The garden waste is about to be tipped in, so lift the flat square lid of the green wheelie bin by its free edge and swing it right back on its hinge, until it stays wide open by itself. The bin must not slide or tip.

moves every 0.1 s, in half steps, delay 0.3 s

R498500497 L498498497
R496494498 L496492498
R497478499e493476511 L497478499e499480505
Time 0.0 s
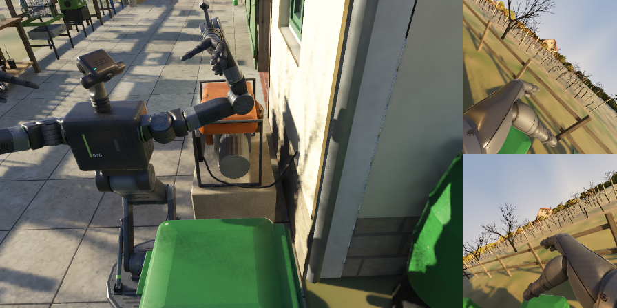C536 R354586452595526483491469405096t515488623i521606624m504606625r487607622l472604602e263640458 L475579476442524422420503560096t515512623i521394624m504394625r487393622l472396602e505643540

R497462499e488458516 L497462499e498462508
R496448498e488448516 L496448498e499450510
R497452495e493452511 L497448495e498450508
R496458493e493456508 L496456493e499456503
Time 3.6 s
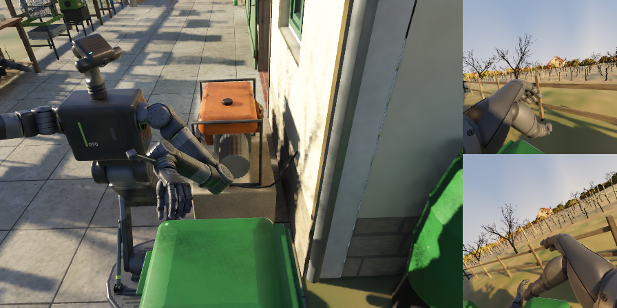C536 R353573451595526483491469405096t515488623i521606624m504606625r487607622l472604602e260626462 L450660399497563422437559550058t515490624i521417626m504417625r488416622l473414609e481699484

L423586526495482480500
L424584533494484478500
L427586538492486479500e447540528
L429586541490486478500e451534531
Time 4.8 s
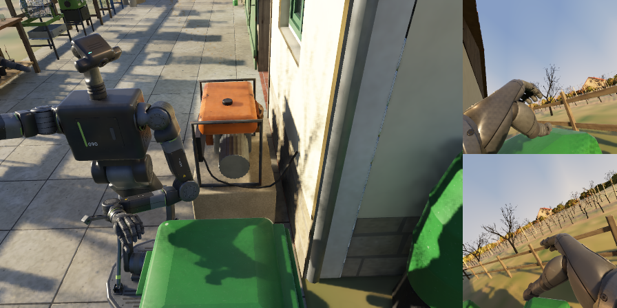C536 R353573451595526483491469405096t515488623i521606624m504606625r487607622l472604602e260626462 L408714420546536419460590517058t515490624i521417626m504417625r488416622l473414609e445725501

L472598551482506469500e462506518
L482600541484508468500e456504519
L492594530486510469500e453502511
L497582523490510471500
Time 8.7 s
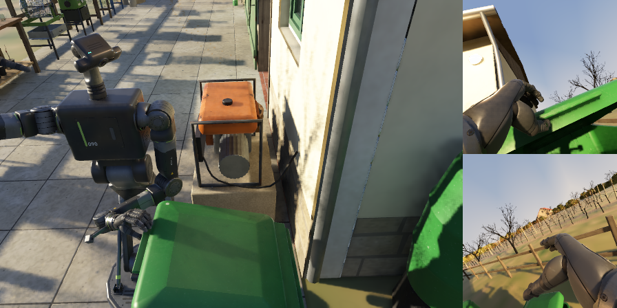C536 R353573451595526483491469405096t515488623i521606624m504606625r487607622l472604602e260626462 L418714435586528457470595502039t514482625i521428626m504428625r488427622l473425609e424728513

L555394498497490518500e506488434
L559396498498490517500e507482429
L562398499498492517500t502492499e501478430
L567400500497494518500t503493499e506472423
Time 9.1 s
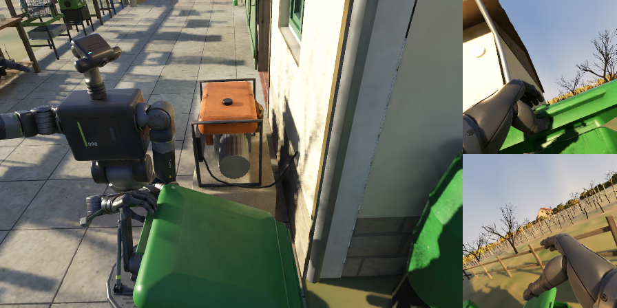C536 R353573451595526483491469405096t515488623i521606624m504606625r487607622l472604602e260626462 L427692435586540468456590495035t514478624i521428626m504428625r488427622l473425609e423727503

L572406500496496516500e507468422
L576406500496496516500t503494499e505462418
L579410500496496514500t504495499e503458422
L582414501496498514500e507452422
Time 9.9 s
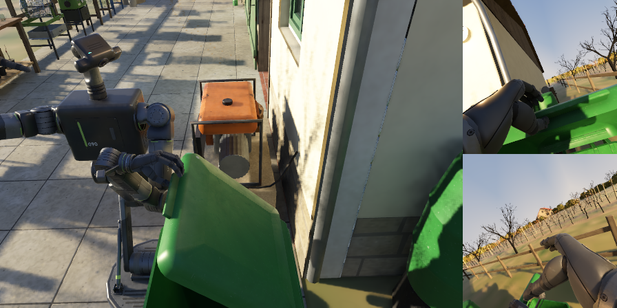C536 R353573451595526483491469405096t515488623i521606624m504606625r487607622l472604602e260626462 L454654434575560473436576489034t514477624i521428626m504428625r488427622l473425609e424714472

L600432504493504511500t503497500e557430443
L601438503491506512500e553432453
L606442503490506511500e550432459
L606446503490506511500e553434467
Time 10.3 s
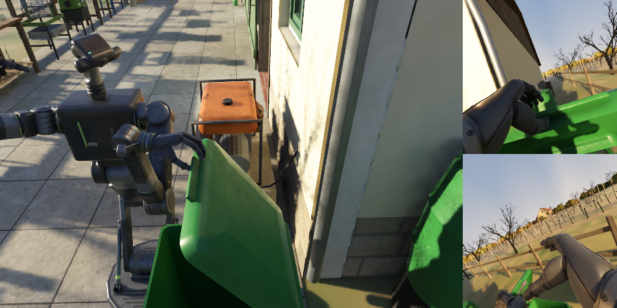C536 R353573451595526483491469405096t515488623i521606624m504606625r487607622l472604602e260626462 L472639434569566469428569487034t515477624i521428626m504428625r488427622l473425609e431701456

L609450504490508511500t502497500
L610456505490508511500t501497500
L611460504491508512500e539432480
L611466504491510512500t501498500e543432486
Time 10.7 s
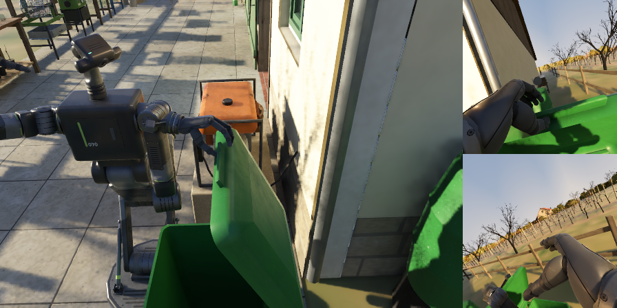C536 R353573451595526483491469405096t515488623i521606624m504606625r487607622l472604602e260626462 L493627434561570463422561486035t516478624i521428626m504428625r488427622l473425609e441686447

L615470502491510512500t500498500
L617474506488508512500t500499500
L617480506488508512500t500499499
L616484504486508513500
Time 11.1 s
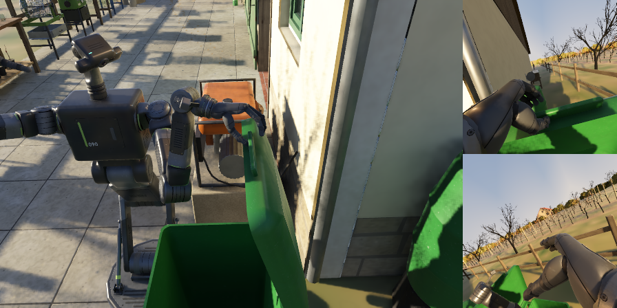C536 R353573451595526483491469405096t515488623i521606624m504606625r487607622l472604602e260626462 L515619434552573455416553489034t516477625i521428626m504428625r488427622l473425609e451671443

L616490504486508513500t500499499
L617494506485508514500t499500500
L613500508484506512500
L613504508484504512500
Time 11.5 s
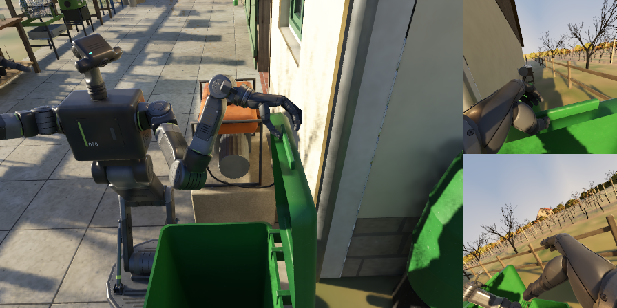C536 R353573451595526483491469405096t515488623i521606624m504606625r487607622l472604602e260626462 L539615433541573446410543491035t516478624i521428626m504428625r488427622l473425609e463659444

L611508507483502510500t499500500
L609512508481500511500t500501500
L599516507482498508500
L586518505482496506500
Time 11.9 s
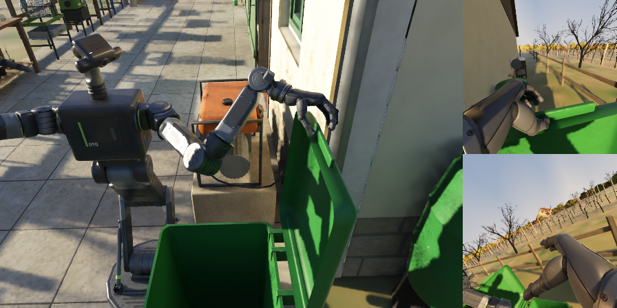C536 R353573451595526483491469405096t515488623i521606624m504606625r487607622l472604602e260626462 L563615434531571436406533491035t515478624i521428626m504428625r488427622l473425609e475648450

L570516505485496502500
L556512504488496503500
L539508503489496502500
L527506503
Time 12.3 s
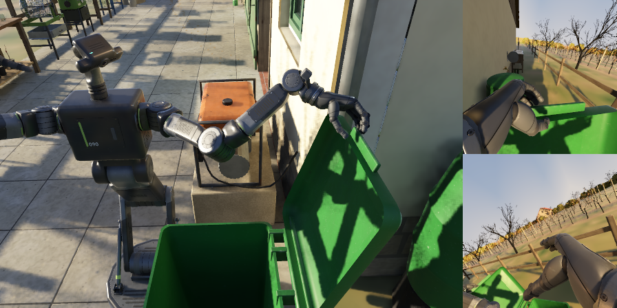C536 R354573451595526483491469405096t515488623i521606624m504606625r487607622l472604602e260626462 L584619434526564428404525488036t515479624i521428626m504427626r487427622l473425609e486642460

L513504502497498499500
hold
hold
hold
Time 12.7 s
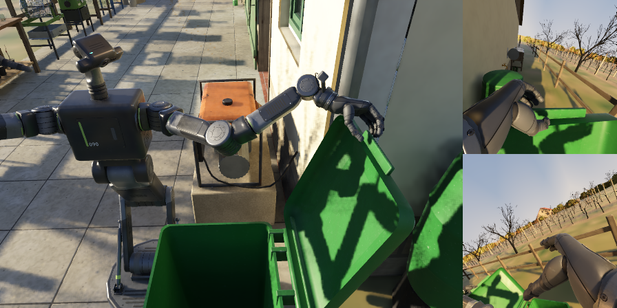C536 R354573451595526483491469405096t515488623i521606624m504606625r487607622l472604602e260626462 L594621434526559423404522484036t515479624i521428626m504428626r488427622l473425609e491640465

hold
hold
L497494502
L495492503
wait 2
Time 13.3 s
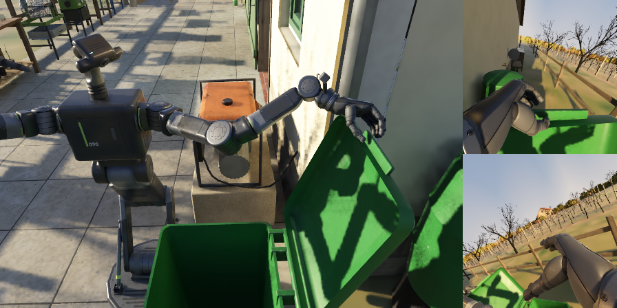C536 R354573451595526483491469405096t515488623i521606624m504606625r487607622l472604602e260626462 L594622434526559423404522484036t515479624i521428626m504428626r488427622l473425609e491640465

L496498500
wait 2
L505482513t500506500i500494500m500494500r500494500l500494500
L511466526t500511500i500489500m500489500r500489500l500489500
L498452536501500502500t500516500i500484500m500484500r500486500l500485499
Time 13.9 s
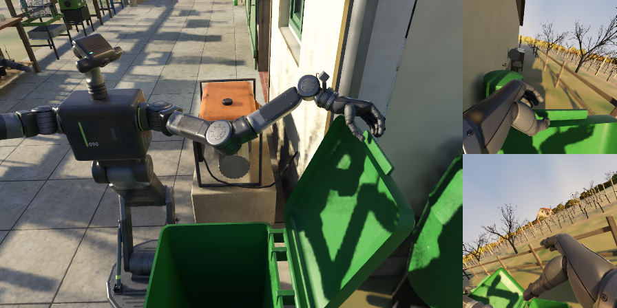C536 R354573451595526483491469405096t515488623i521606624m504606625r487607622l472604602e260626462 L594621435526559423404522484036t515479624i521428626m504428626r488427622l473425609e491640465

L471450533504500502500t500518500i500483500m500483500r500484500l500485497
L433454525509500504500t500515500i500486500m500486500r500486500l500488497
L404462514512500505500
L391472512511502507500
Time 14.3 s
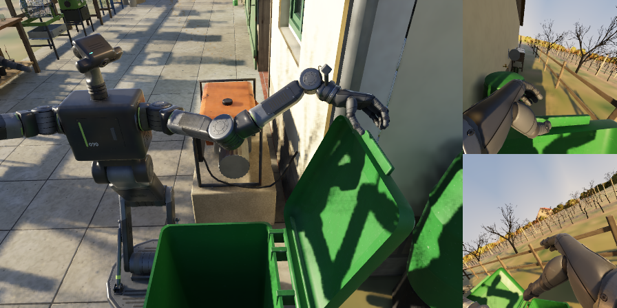C536 R354573451595526483491469405096t515488623i521606624m504606625r487607622l472604602e260626462 L595616439526559424404522484056t515488624i521417626m504417626r487417622l473414609e493636468

L389480516509504508500
L390490522509506508500
L391498524508508509500
L390506522507508508500
